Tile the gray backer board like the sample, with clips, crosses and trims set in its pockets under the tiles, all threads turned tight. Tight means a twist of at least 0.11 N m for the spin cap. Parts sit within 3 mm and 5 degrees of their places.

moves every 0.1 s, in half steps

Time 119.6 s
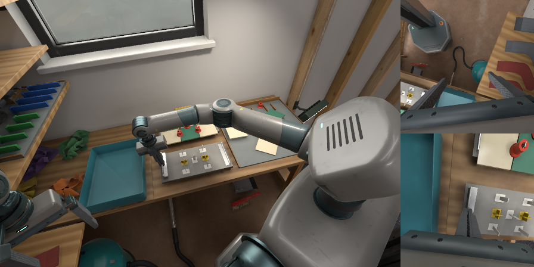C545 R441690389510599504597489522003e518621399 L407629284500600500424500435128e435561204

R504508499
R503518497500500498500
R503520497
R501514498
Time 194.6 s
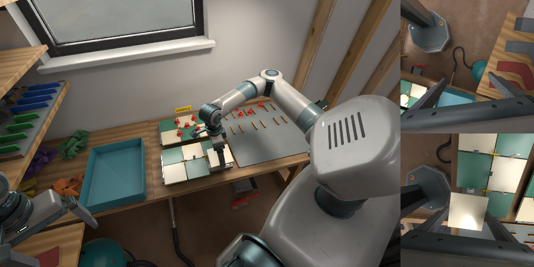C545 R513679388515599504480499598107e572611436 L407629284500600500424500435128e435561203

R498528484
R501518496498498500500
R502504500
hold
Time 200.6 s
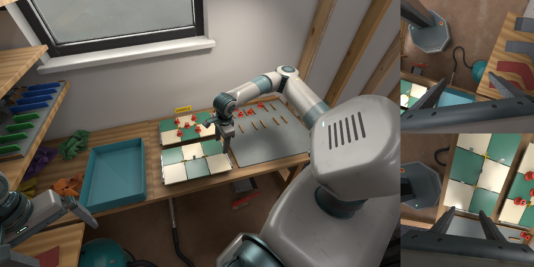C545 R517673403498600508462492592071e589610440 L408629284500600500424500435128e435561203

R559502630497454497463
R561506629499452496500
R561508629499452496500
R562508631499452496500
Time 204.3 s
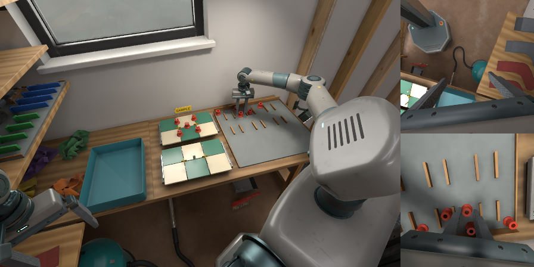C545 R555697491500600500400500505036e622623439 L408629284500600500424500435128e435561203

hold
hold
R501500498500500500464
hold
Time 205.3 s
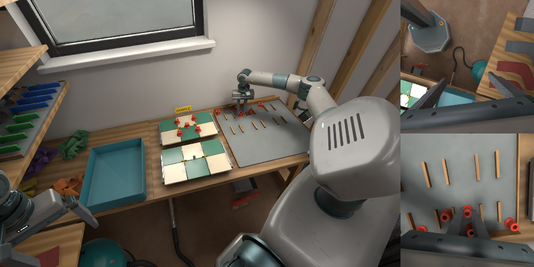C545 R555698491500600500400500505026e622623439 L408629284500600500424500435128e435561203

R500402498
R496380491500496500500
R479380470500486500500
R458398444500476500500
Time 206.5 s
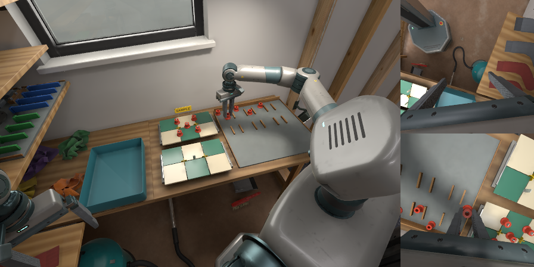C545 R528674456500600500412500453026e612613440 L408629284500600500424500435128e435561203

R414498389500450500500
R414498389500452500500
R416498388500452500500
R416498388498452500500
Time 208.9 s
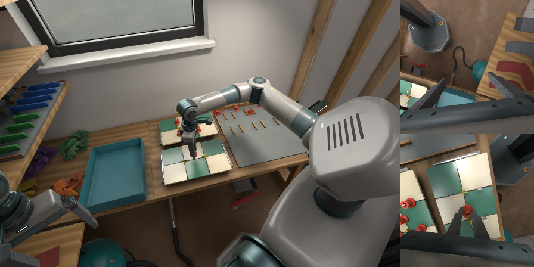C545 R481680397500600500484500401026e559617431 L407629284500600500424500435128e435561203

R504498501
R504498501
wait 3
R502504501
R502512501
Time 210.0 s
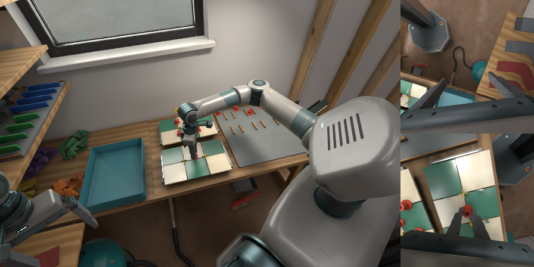C545 R481685397500600500484500401026e559620431 L407629284500600500424500435128e435561203

R502510500500500500509
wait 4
R504498499
hold
hold
hold
R502504500
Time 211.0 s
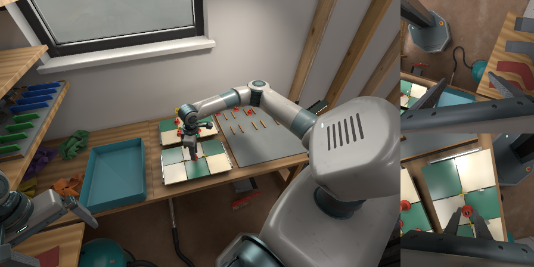C545 R481687397500600500484500401035e559620431 L407629284500600500424500435128e435561203

R500510500
R500510500
hold
R502502500
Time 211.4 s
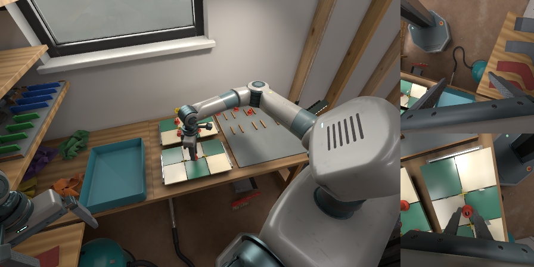C545 R481688397500600500484500401035e559621431 L407629284500600500424500435128e435561203

R504500499500500502489
hold
hold
hold
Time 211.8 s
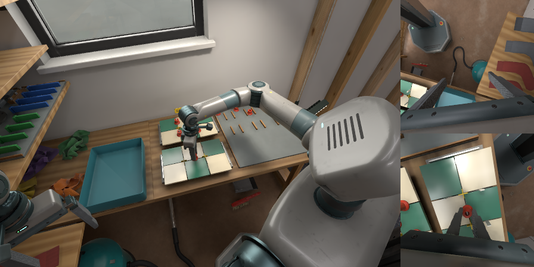C545 R481688397500600500484500401027e559621431 L408629284500600500424500435128e435561203

R502498500500506500496
R502498500500544500500e493496497
R502498500500590500500
R502500500500626500500
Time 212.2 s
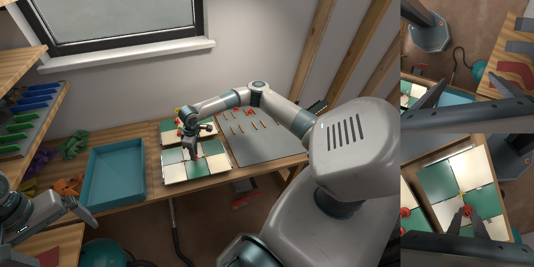C545 R481688397500600500466500406027e559621431 L407629284500600500424500435128e435562203

R502500500500642500500
R502500500498646500500
R502500500500648502500
R502500500500650502500
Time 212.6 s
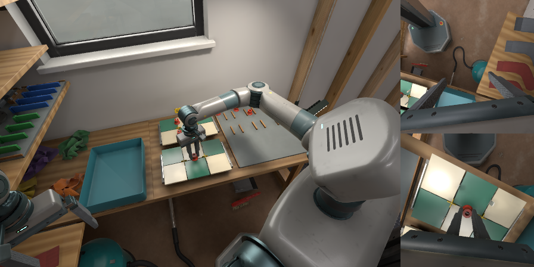C545 R481688397500600500409500459027e559622431 L408629284500600500424500435128e435562204

R502500500500650502500
R502500501500650500500
R502500501500648500500
R502500500500648500500
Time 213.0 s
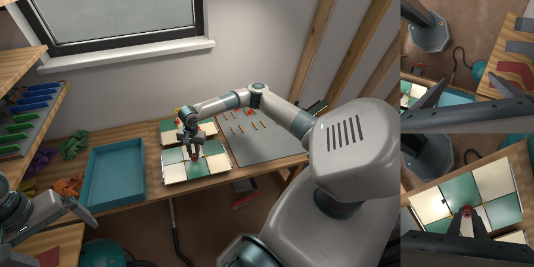C545 R481689397501600500408501539027e559624431 L407629284500600500424500435128e435562204

R502500500500648502500
R502500500500650502500e498504499
R502500500500650502500
R502500500500650500500
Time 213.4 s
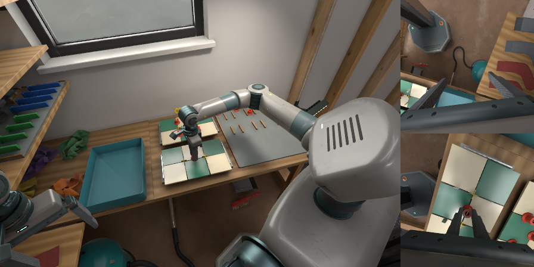C545 R481689397500600500467500594027e559625431 L408629284500600500424500435128e435562204

R502500500500648500500
R502500500500648500500
R502500500500648502500
R502500500500650502500
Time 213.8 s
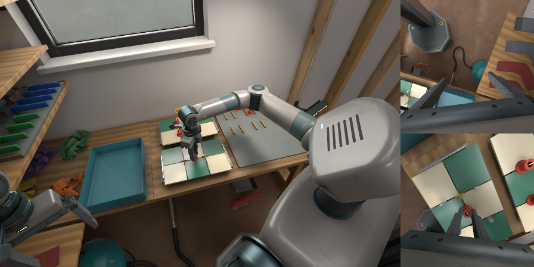C545 R481689397500600500546500589027e559626431 L407629284500600500424500435128e435562204

R502500500500650500500
R502500500500650500500
R502500500500648500500
R502500500500648500500
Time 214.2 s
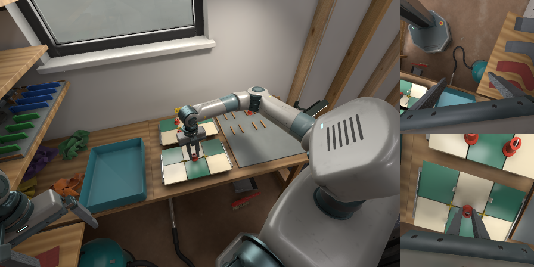C545 R481689397500600500597500525027e559628430 L407629284500600500424500435128e435562204

R502500500500648500500
R502500500500650500500
R502500500500642500500
R502500500500604502500
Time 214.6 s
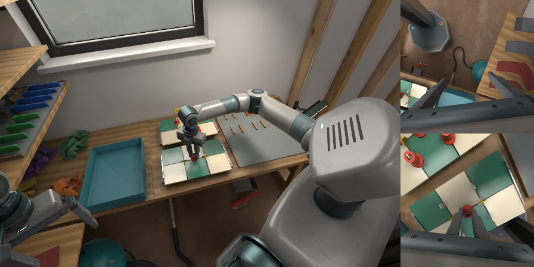C545 R481689397500600500585500447027e559631430 L408629284500600500424500435128e435562204

hold
hold
hold
R502498500500502500500
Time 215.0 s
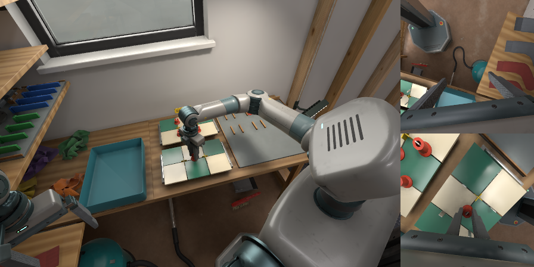C545 R481689397500600500569500427027e559631430 L408629284500600500424500435128e435562204

hold
hold
hold
R502498500500500500510
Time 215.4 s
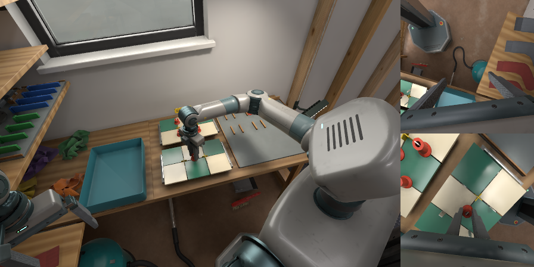C545 R481689397500600500568500427027e559631430 L407629284500600500424500435128e435562204

R502498500500500500508
hold
hold
R502498501500474500500
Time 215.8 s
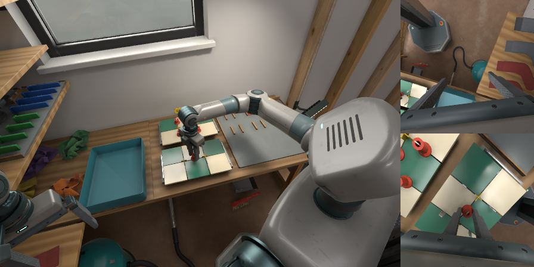C545 R481689397500600500569500427035e558631430 L407629284500600500424500435128e435562203

R502498501500430500500
R502498501498388500500
R502498500498364500500
R504500499498354500500e503482503
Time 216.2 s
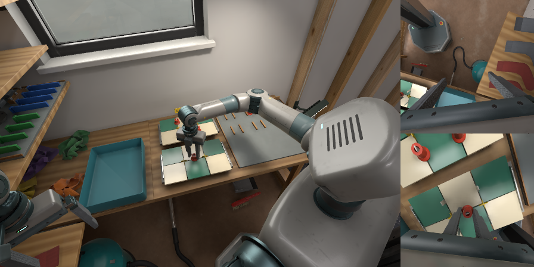C545 R481689397500600500597500477035e559630430 L407629284500600500424500435128e435562203

R504500499500352502500
R504498499500350502500
R502498500500350502500
R502498500500350500500
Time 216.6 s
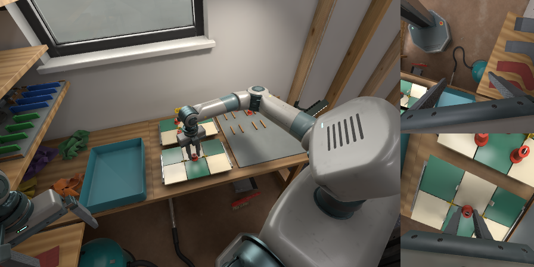C545 R481689397500600500583500556035e559627431 L408629284500600500424500435128e435561203

R502498500500350500500
R502498500500350500500
R502498500500350500500
R502498500500350500500
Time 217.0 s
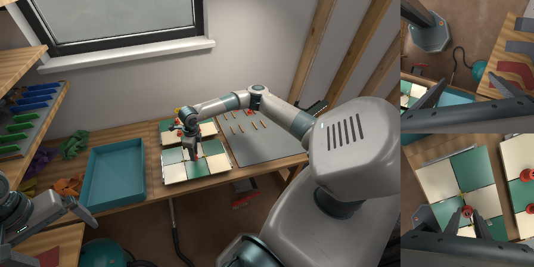C545 R481689397500600500514500599035e559626431 L407629284500600500424500435128e435561203

R502498500500350500500
R502498500500350500500
R504498499500350500500
R504498499500350500500
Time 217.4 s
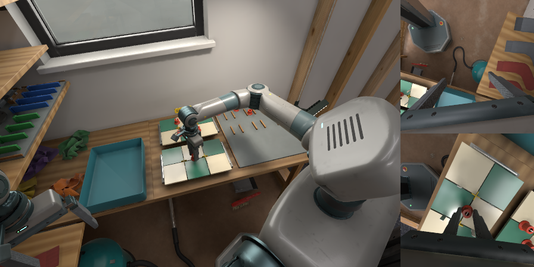C545 R481689397500600500436500577035e559624431 L407629284500600500424500435128e435561203

R504498499500350500500
R502498500500350500500
R502498501500350500500
R502498501500350500500
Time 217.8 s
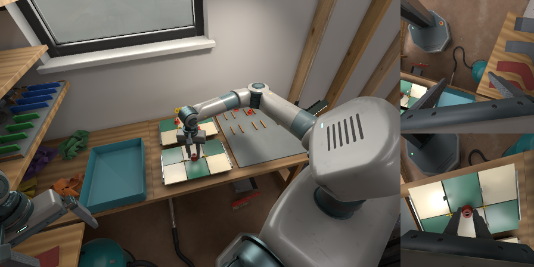C545 R481689397500600500400500504035e559623431 L407629284500600500424500435128e435561203

R502498501500350500500
R502498500500350500500
R502498500500350500500
R502498500500350500500
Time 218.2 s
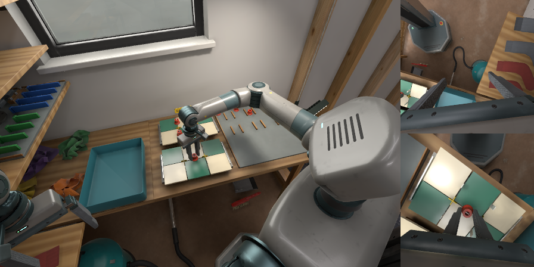C545 R481689397500600500430500429035e559622431 L407629284500600500424500435128e435561203

R502498500500350500500
R504498499500350500500
R504498499500350500500
R504498499500376500500
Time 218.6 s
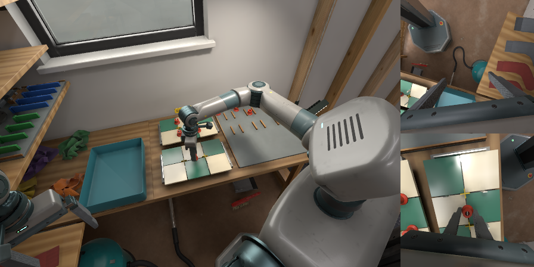C545 R481689397500600500495500400035e559621431 L407629284500600500424500435128e435561203

R502498500500420500500
hold
hold
R502500500500496500489
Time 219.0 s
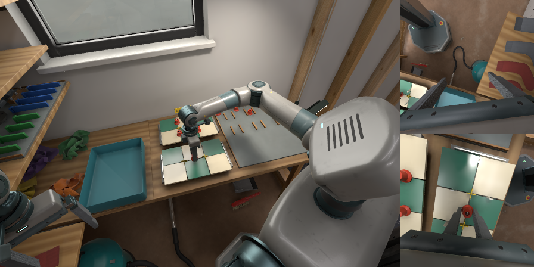C545 R481689397500600500529500404030e559621431 L407629284500600500424500435128e435561203

hold
hold
hold
R502498500500526500496
R502500500500570500500e500496500
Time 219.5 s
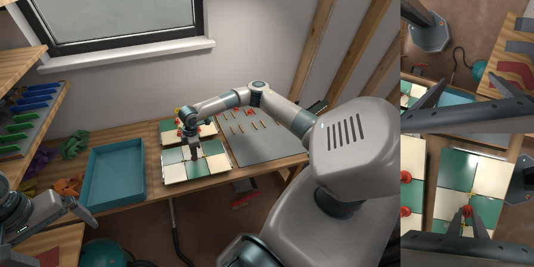C545 R481689397500600500528500404027e559621431 L407629284500600500424500435128e435561203

R502500500500612500500
R502500500500636500500
R502500500500646500500
R502500500500648500500
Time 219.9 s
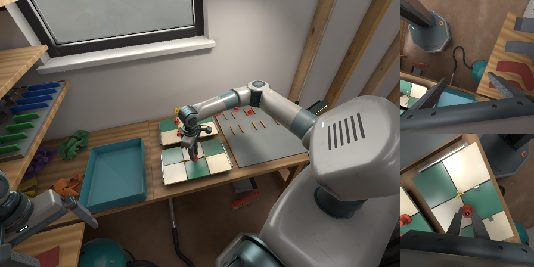C545 R481689397500600500453500412027e559621431 L408629284500600500424500435128e435561203

R502500500500650500500
R502500500500650502500
R502500500500650502500
R502500500500650502500
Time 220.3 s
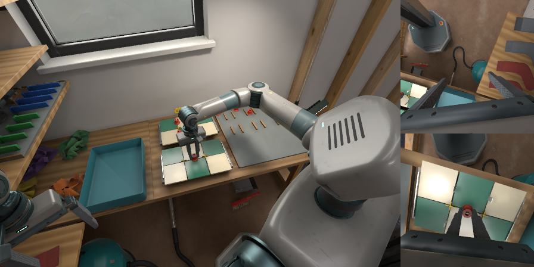C545 R481689397500600500403500475027e559622431 L408629284500600500424500435128e435561203

R502500500500650500500
R502500500500650500500
R502500500500650500500
R502500500500650502500
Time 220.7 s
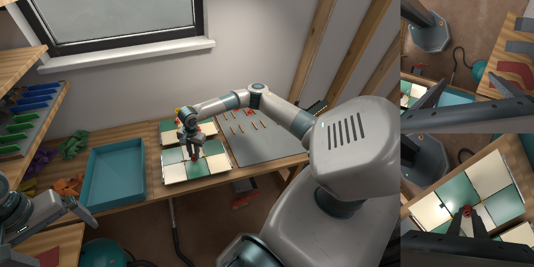C545 R481689397501600500416501555027e559624431 L407629284500600500424500435128e435561203

R502500500500650502500e500506500
R502500500500650502500
R502500500500650502500
R502500500500650502500
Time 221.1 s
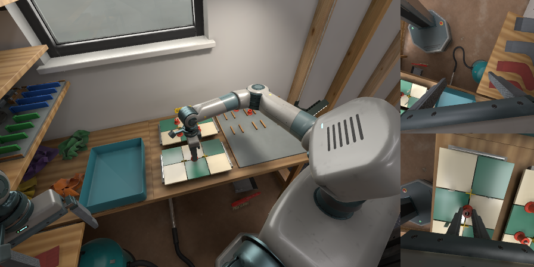C545 R481689397500600500474500597027e559625431 L408629284500600500424500435128e435562203

R502500500500650502500
R502500500500650502500
R502500500500650500500
R502500500500650500500
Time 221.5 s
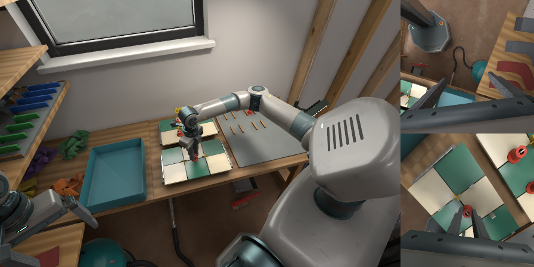C545 R481689397500600500562500578027e559627431 L407629284500600500424500435128e435562203

R502500500500650500500
R502500500500650502500
R502500500500650502500
R502500501500652502500
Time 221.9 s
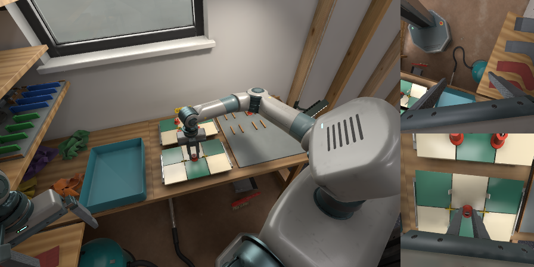C545 R481690397500600500600500506027e559629430 L408629284500600500424500435128e435562203

R502500501500652500500e500510498
R502500500500650500500
R502500500500626500500
R502500500500580500500
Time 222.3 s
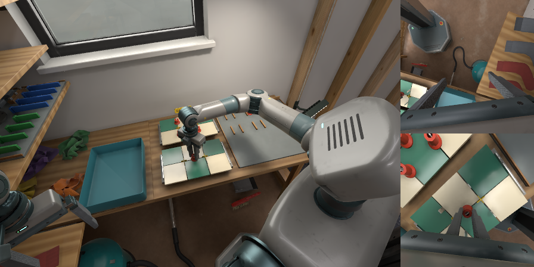C545 R481690397500600500575500434027e559631430 L407629284500600500424500435128e435561203

hold
hold
hold
hold
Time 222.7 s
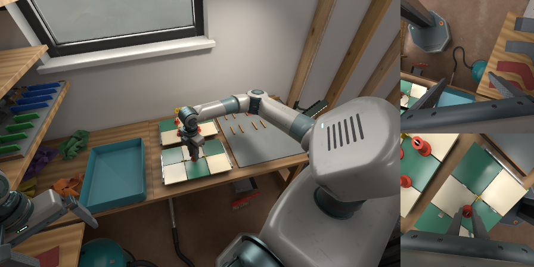C545 R481690397500600500569500427027e559631430 L408629284500600500424500435128e435561203

R502498500500502500510
R502498500500502500508
R502498500500494502500
R504498499500454502500
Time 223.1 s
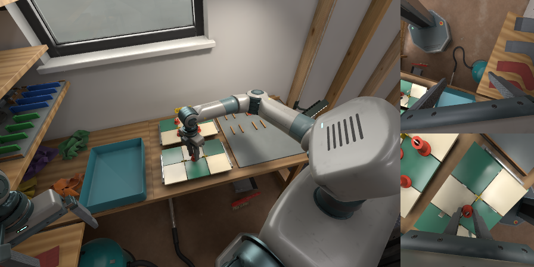C545 R481690397500600500570500428035e559631430 L407629284500600500424500435128e435561203

R504498501500408502500
R504498501500372500500
R502498501500356500500
R502498500500352500500
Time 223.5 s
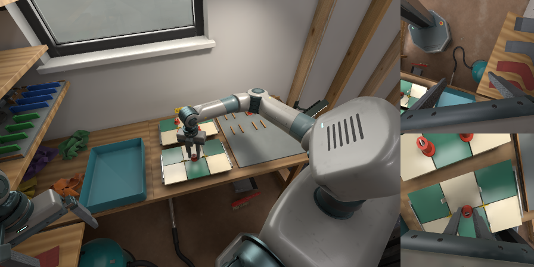C545 R481690397500600500599500487035e559630430 L408629284500600500424500435128e435561203

R502498500500350500500
R502498500500350500500
R502498500500350500500
R502498500500350500500
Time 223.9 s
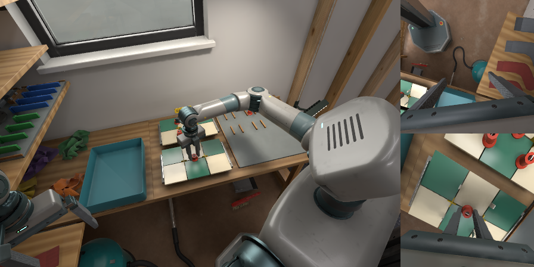C545 R481690397500600500576500565035e559628430 L407629284500600500424500435128e435561203

R502498500500350500500
R502498500500350500500
R502498500500350500500
R504498499500350500500
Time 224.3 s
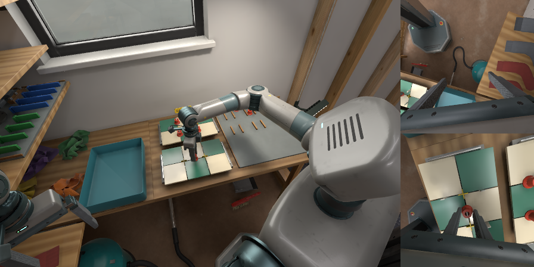C545 R481690397500600500504500600035e559626431 L407629284500600500424500435128e435561203

R504498499500350500500
R504498499498350500500
R502498500498350500500
R502498500500350500500
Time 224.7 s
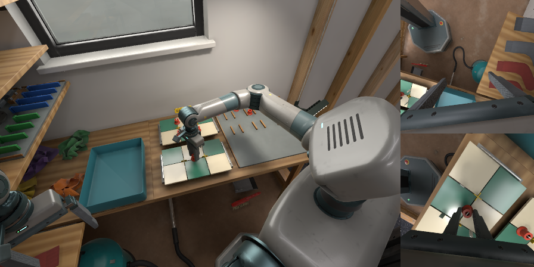C545 R481690397500600500428500570035e559625431 L407629284500600500424500435128e435561203

R502498500500350500500
R502498500500350500500
R502500500500350500500e496488499
R502500501500350500500
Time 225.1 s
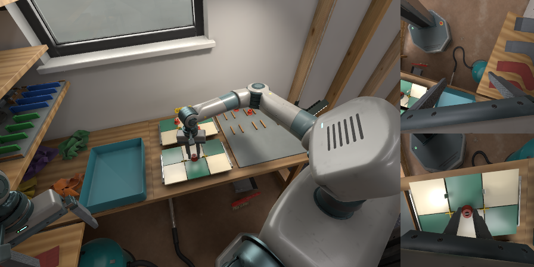C545 R481690397500600500400500494035e559624431 L407629284500600500424500435128e435561203

R502498501500350500500
R504496499500350500500
R504498499500350500500
R504498499500350500500
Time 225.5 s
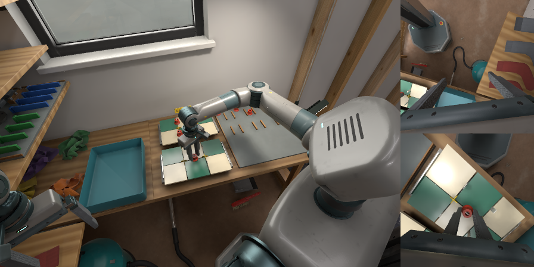C545 R481690397500600500430500429035e559622431 L407629284500600500424500435128e435561203

R502498500500350500500
R502498500500350500500
R502498500500358500500
R502498500500396500500
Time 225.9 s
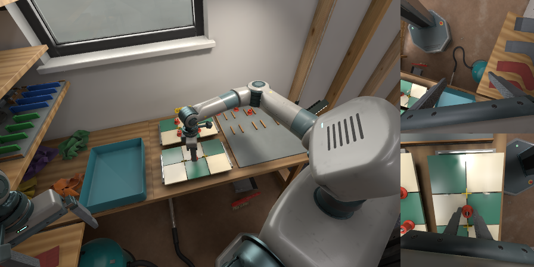C545 R481690397500600500504500400035e559621431 L407629284500600500424500435128e435561203

hold
hold
R502498500500494500489
hold
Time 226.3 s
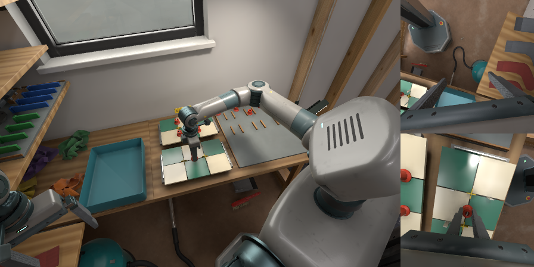C545 R481690397500600500530500405026e559621431 L407629284500600500424500435128e435561203

hold
hold
R502498500500508500497
R502500500500546500500
R502500500500592500500
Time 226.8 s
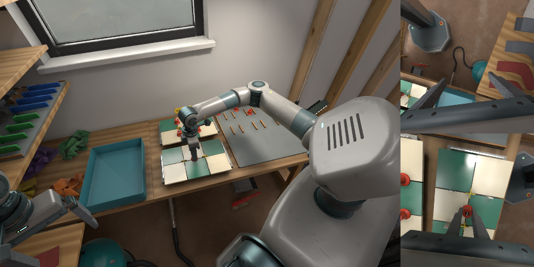C545 R481690397500600500518500402026e559621431 L408629284500600500424500435128e435561203

R502500500500628502500
R502500500500642502500
R502500500500648502500e500504500
R502500500500650500500
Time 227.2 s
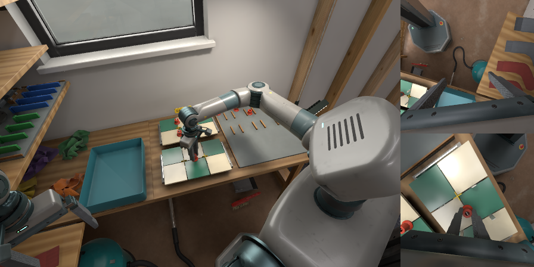C545 R481690397500600500444500417026e559622431 L408629284500600500424500435128e435561203

R502500500500650500500
R502500500500650500500
R502500500500650502500
R502500500500650502500
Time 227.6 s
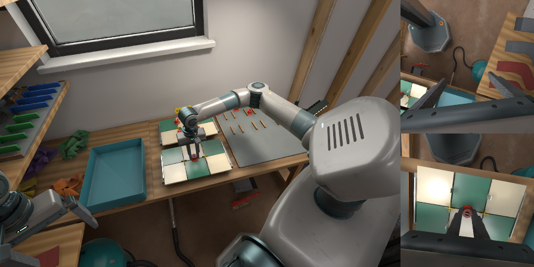C545 R481690397500600500401500486026e559623431 L408629284500600500424500435128e435561203

R502500500500650502500
R502500500499650502500
R502500500499650502500
R502500500499650502500e498506499
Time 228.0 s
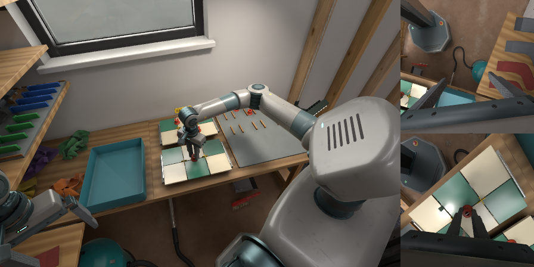C545 R481690397500600500423500563026e559625431 L407629284500600500424500435128e435561203

R502500500500650500500
R502500500500650500500
R502500500500650500500
R502500500500650502500
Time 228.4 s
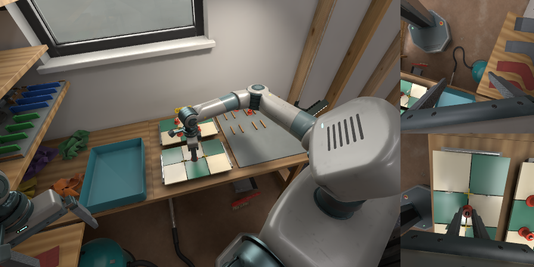C545 R481690397500600500495500600026e559625431 L407629284500600500424500435128e435561203

R502500500500650502500
R502500500500650502500
R502500500500650500500
R502500500500650500500
